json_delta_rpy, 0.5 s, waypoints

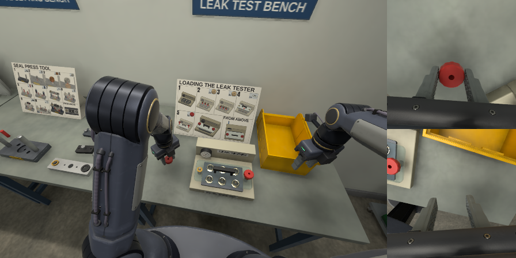R 399 -309 208, 0 0 -100, 34 -94 0, 44. L 427 195 64, 0 0 -100, 76 -65 0, 39. Base. Camera 51 13 702, 67 12 -73, 17 -99 0

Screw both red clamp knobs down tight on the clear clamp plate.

{"right": {"position": {"x": 0.1, "y": 23.5, "z": -12.5}, "rotation": {"roll": -0.3, "pitch": 0.1, "yaw": 30.7}, "grip": 0.50}, "left": {"position": {"x": -5.4, "y": -26.9, "z": 12.8}, "rotation": {"roll": 0.1, "pitch": 0.1, "yaw": 17.5}, "grip": 0.00}}
